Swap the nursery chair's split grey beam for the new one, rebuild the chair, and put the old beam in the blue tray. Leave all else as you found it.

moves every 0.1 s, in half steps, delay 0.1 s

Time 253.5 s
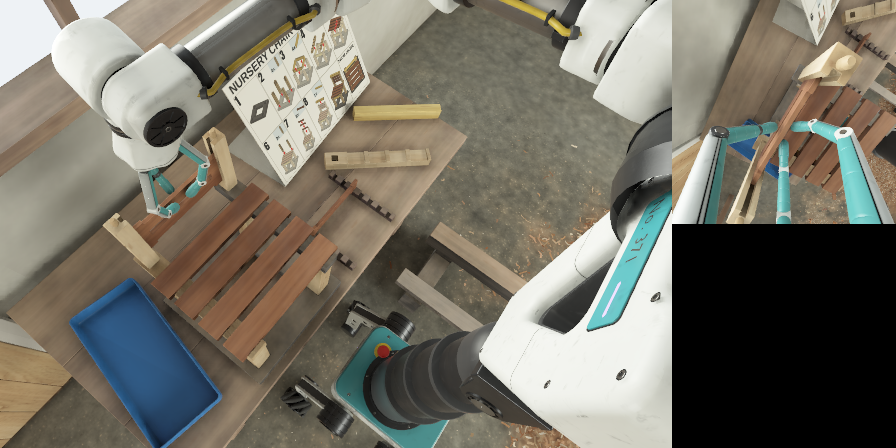C566 R447661329500600500580500439023t500482699i516509700m485509699e527578374

Rt500504500i495497500m504498500
Rt500504500
Rt500504500i496497500m504498500
Rt500504500i496497500m504498500
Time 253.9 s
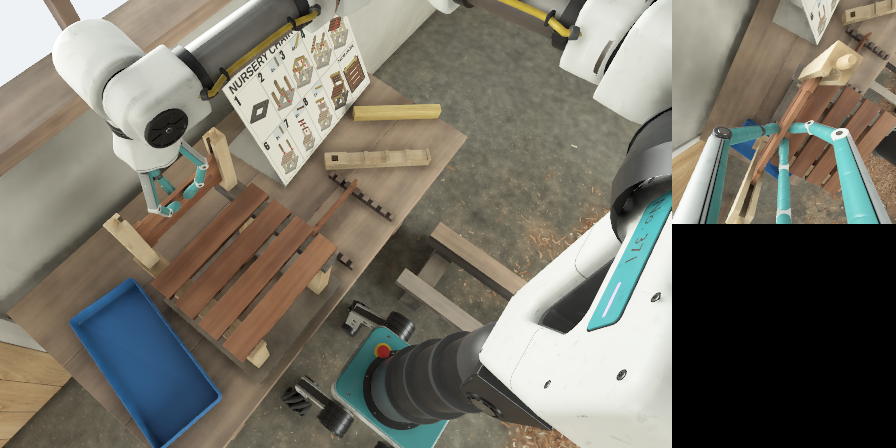C566 R447661329500600500580500439013t500486699i511506700m489507699e527578374

Rt500504500i495497500
Rt500499500i495497499m504498500
Ri494496499m499500500
hold
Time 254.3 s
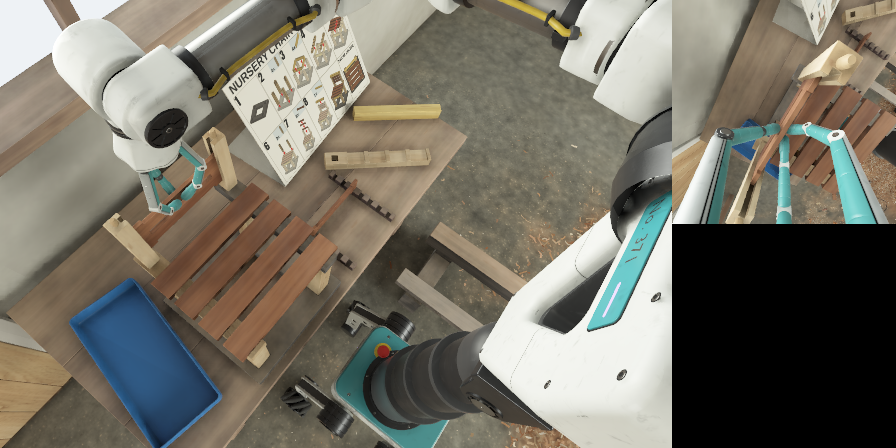C566 R447661329500600500580500439008t500486700i506505700m492505699e527578374

Rt500503499i498498499m502498499
Rt500508498i494496497m508495498
Rt500512496i490493494m513492495
Rt500512496i488491494m512492495
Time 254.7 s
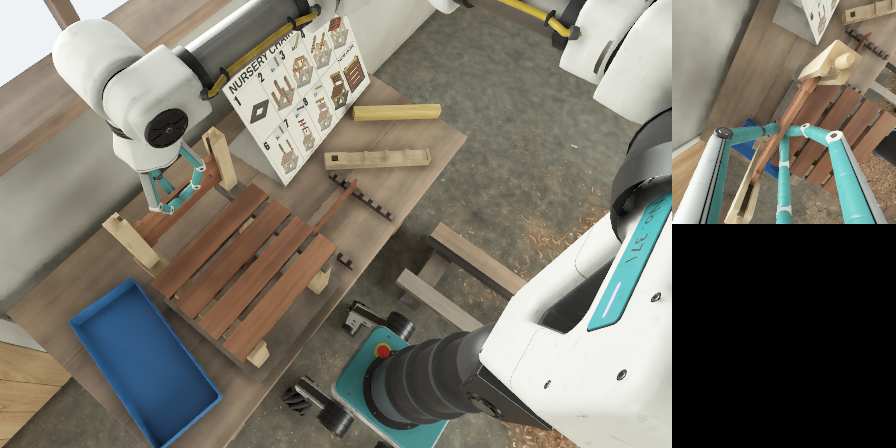C566 R447661329500600500580500439005t500487699i504504699m494504699e527578374

Ri488490494
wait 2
R502476496t500516494i482486491m517489492
R502452496t500519493i480485489m520487490e500470507
R502428496m521487489
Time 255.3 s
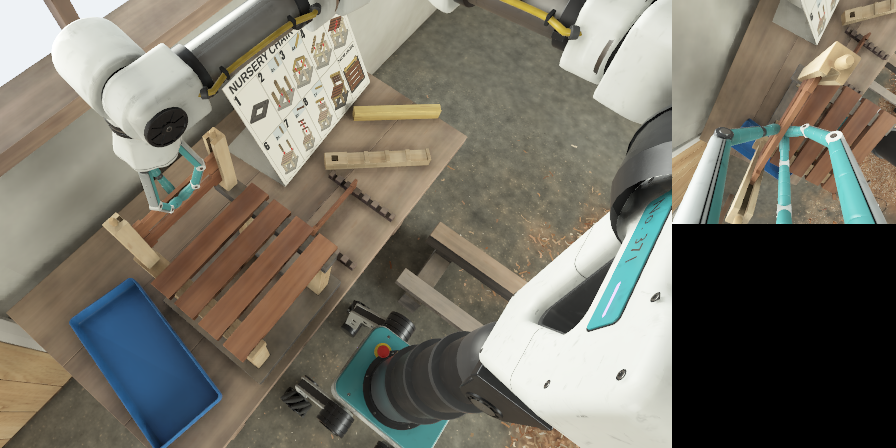C566 R447659329500600500580500439003t500488699i503504699m495504698e527578374

R502418496i480485489m521487489
R502414496
R502412496
R507416500
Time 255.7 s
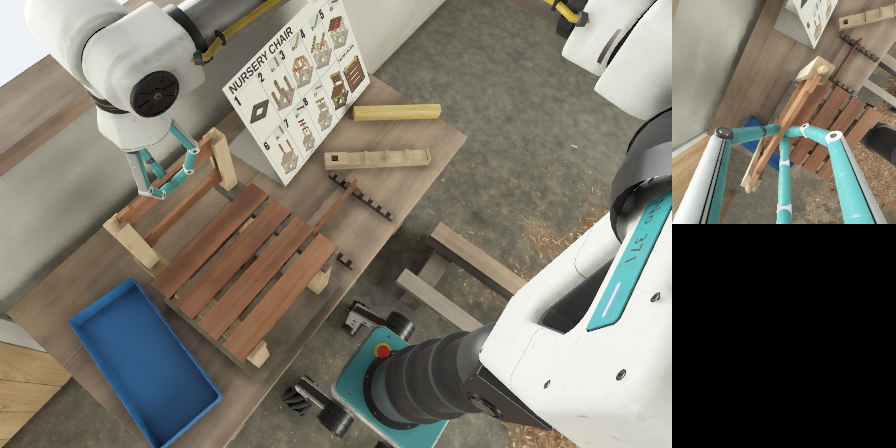C566 R447645329500600500580500439002t500488699i503503699m495504698e527570376

R515422504
R540442516
R565462530
R593490545e580492561
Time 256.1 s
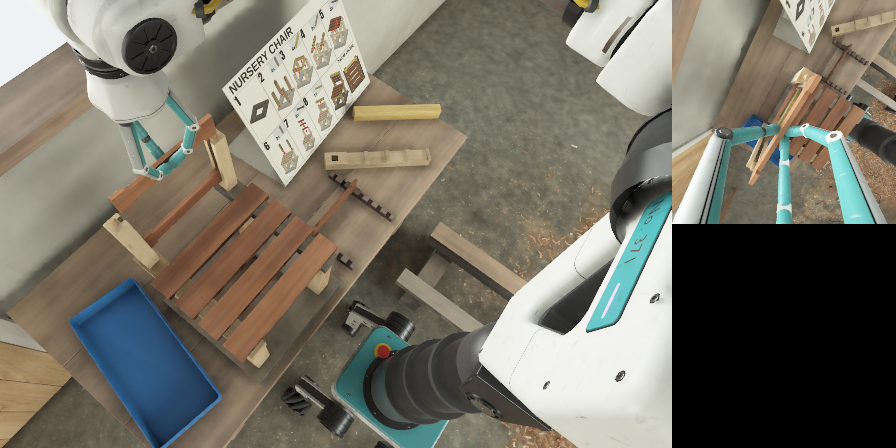C566 R452634331500600500580500439002t500488699i503504699m495504698e531565380

R608510556
R614530562
R614544562
R608556563
